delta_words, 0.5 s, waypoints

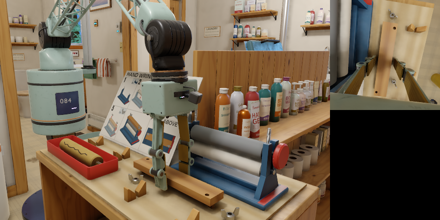R 22 309 640, 4 100 -5, -73 0 -68, 72. Camera 358, 0 21 98, 100 0 0

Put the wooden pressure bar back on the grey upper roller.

R down 5 tipaway 0 close 36
